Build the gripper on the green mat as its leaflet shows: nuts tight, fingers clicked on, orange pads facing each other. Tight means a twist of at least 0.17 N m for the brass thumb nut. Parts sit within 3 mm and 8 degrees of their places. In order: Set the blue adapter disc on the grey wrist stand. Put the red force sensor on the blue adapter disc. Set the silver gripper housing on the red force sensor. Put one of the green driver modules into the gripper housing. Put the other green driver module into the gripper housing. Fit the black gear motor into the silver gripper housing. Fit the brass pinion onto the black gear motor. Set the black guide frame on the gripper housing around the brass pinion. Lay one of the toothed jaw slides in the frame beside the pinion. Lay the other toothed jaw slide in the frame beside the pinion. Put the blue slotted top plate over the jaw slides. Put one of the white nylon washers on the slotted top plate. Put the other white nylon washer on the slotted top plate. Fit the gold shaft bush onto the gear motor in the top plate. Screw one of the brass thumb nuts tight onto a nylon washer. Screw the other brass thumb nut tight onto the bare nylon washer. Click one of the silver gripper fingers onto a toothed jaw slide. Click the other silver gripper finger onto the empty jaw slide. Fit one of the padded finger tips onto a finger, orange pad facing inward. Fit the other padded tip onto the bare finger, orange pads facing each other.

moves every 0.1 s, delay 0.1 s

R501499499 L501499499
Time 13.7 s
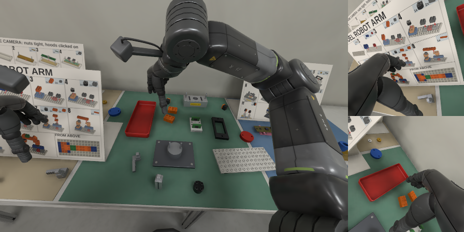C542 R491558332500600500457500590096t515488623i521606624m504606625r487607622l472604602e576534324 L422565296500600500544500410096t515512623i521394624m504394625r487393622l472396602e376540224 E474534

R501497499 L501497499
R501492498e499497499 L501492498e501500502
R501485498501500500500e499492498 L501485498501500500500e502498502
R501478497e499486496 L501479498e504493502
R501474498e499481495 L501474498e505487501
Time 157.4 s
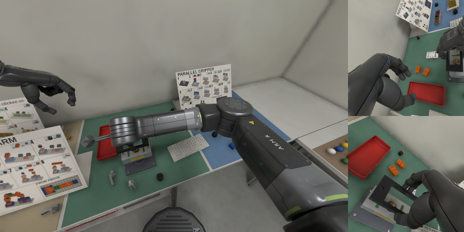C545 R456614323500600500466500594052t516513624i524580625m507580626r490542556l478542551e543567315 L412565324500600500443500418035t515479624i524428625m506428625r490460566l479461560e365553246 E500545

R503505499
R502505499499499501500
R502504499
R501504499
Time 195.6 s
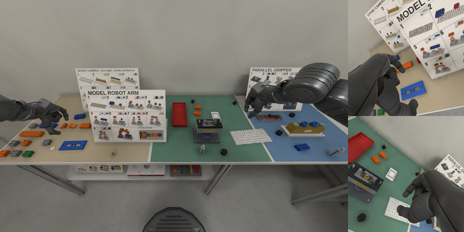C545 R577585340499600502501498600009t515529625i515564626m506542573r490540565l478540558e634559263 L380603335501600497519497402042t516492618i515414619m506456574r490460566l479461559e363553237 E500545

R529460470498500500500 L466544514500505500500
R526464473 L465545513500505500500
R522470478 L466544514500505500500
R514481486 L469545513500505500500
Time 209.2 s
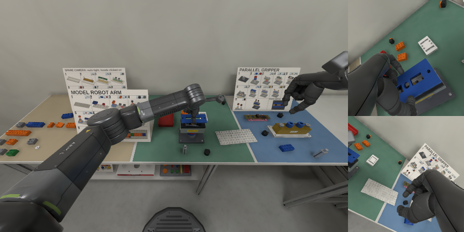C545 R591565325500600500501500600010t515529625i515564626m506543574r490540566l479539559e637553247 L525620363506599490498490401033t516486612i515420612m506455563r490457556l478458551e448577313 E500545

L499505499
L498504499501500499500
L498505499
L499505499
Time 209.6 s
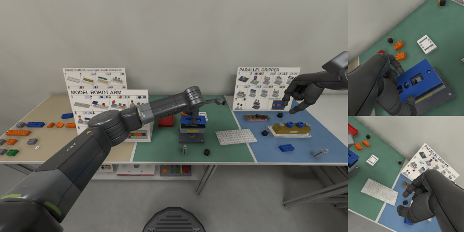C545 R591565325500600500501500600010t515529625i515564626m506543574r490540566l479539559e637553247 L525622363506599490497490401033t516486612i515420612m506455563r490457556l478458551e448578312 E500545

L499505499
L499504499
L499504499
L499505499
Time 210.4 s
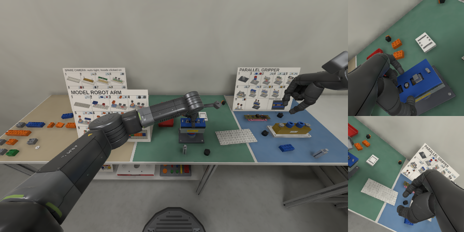C545 R591565325500600500501500600010t515529625i515564626m506543574r490540566l479539559e637553247 L525627363507599490497490401033t516486611i515421612m506455563r490457556l478458551e448581312 E500545

L499500499t500495500i501505499
Lt500498500i500502500
Lt500500501i500500501
Lt500501502i500499502
Lt500502504i500498504
Lt500502504i500498505
Lt499504507i500496507m500500501
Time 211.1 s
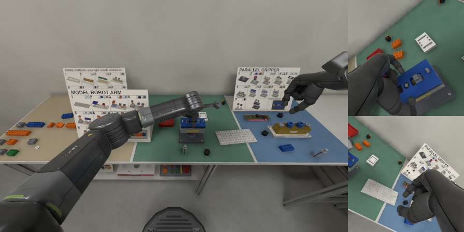C545 R591565325500600500501500600010t515529625i515564626m506543574r490540566l479539559e637553248 L525627363507599490497490401037t515488614i515418615m506455563r490457556l478458551e448581312 E500545

Lt498504506i500496505m500501505r500501502l500501501
Li500497503m500502507r500502506l501502505
L499499499t500502501m500502508r500502504l500502504
L499498499t501501500i500499500m500500506r500501507l501502504
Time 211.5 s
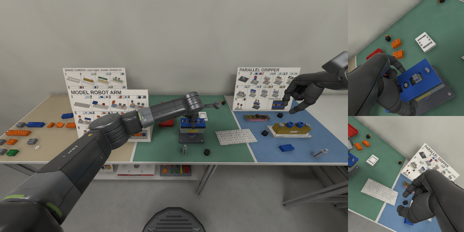C545 R591565325500600500501500600010t515529625i515564626m506543574r490540566l479539559e637553247 L525627363507599490497490401043t514493621i515414621m506457568r490459559l479460554e448581312 E500545

L498490498r500501505l500501505
L496480498m500499502
L486476495r500500502
L473478491t500499498i500501497m500500501r500500501e473490503
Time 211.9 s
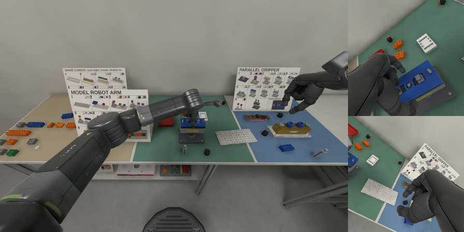C545 R591565325500600500501500600010t515529625i515564626m506543574r490540566l479539559e637553247 L525623363507599490497490401044t515494620i515413621m506456573r490460565l478461559e447580312 E500545

L459482486t500494491i500507489
L452486484t501488486i501512487
L447489482t502489489i502511491
L447490482t502490494i502510496
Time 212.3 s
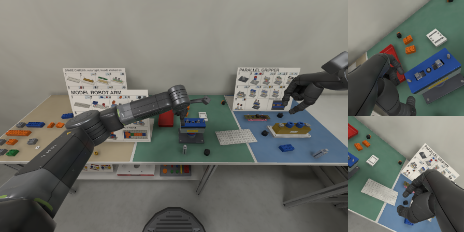C545 R591565325500600500501500600010t515529625i515564626m506543574r490540566l479539559e637553247 L509617358507599491497491400029t515484610i516423609m506456574r490460566l478461559e433578312 E500545

L447492481t500498499i500502499e451498486
L447495482t500497499i500503499m500500499r500500499l501500499e451496483
L447501482t500500499i500502500m500500501r500500501l501500500
L447507482t500498499
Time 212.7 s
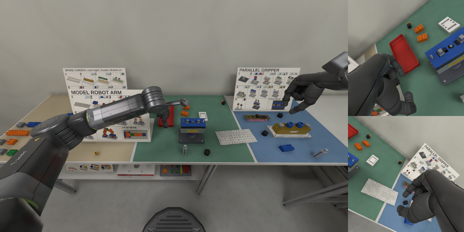C545 R591565325500600500501500600010t515529625i515564626m506543574r490540566l479539559e637553247 L489614351507599491497491400021t516479607i517429607m506456574r490460565l479461559e413577306 E500545

L448513482t501497500m500500501r500500501
L450518483t500498500i500502500m500500499r500500499
L451521483t500500501i500499500m500500499r500500499
L452522484t500499500i500499500
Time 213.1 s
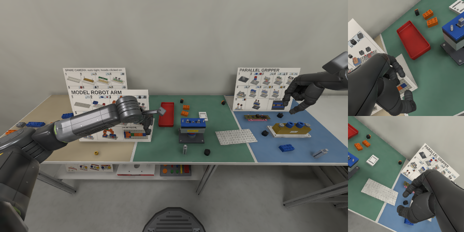C545 R592565325500600500501500600010t515529625i515564626m506543574r490540566l479539559e637553247 L469620344507599491497491400017t517476606i517431608m506456574r490460566l479461559e395579294 E500545

L453522484i500499500e464495462
L455522485
L461519487
L467515489
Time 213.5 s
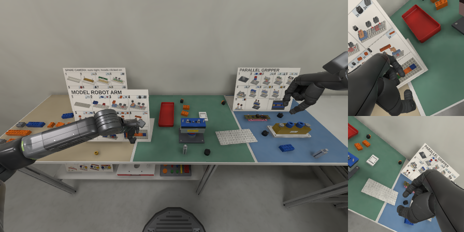C545 R592565325500600500501500600010t515529625i515564626m506543574r490540566l479539559e637553247 L451629338507599490497491400017t517475606i517430608m506456574r490460566l479461559e380578279 E500545

L480508493
L491503497
hold
hold
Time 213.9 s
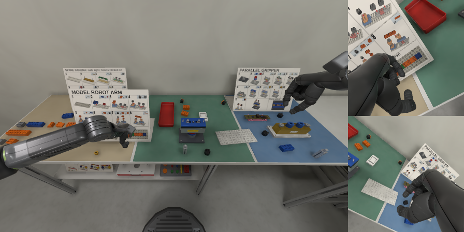C545 R592564325500600500501500600010t515529625i515564626m506543574r490540566l479539559e637553248 L445632336507599490497491400017t517475606i517430608m506456574r490460566l479461559e375576271 E500545

hold
hold
L500500501
hold
L500500501
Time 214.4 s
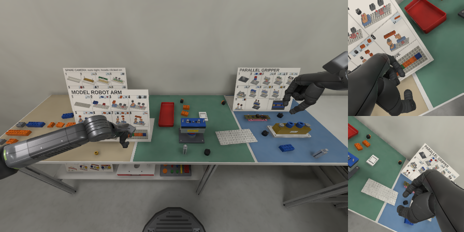C545 R592565325500600500501500600010t515529625i515564626m506543574r490540566l479539559e637553247 L445632336507599490497490400017t517475606i517430608m506456574r490460566l479461559e375577271 E500545

hold
hold
hold
B499504500
B498512500
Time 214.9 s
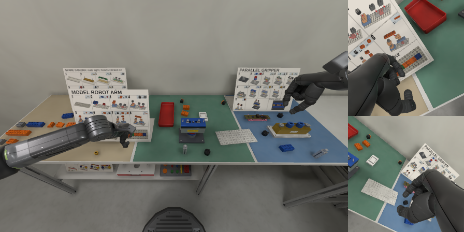C545 R592565325500600500501500600010t515529625i515564626m506543574r490540566l479539559e637553247 L445632336507599490497490400017t517475606i517430608m506456574r490460566l479461559e375577272 E500545

B497522500
B495531500
B493540500
B492548500
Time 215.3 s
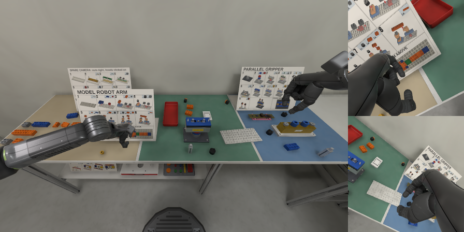C545 R591565325500600500501500600010t515529625i515564626m506543574r490540566l479539559e638553248 L444632336507599490497490401017t517475606i517430608m506456574r490460566l479461559e376576271 E500545

B491555499
B490559499
B489563500
B489565500
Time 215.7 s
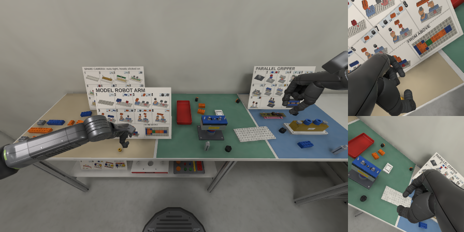C545 R591564325500600500501500600010t515529625i515564626m506543574r490540566l479539559e640553248 L444632336507599490497490401017t517475606i517430608m506456574r490460566l479461559e378577272 E500545

B490565500
B490563500
B490560500
B491555499
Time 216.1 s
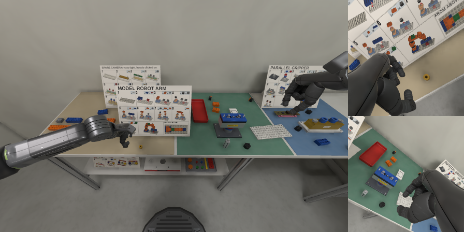C545 R592564325500600500501500600010t515529625i515564626m506543574r490540566l479539559e641553248 L445632336507599490497490400017t517475606i517430608m506456574r490460566l479461559e379577272 E500545

B492548499
B493542500
B494533500
B496523500
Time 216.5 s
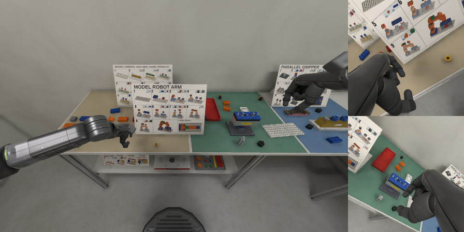C545 R592564325500600500501500600010t515529625i515564626m506543574r490540566l479539559e640553248 L445632336507599490497490400017t517475606i517430608m506456574r490460566l479461559e378577272 E500545

B498514500
hold
hold
hold
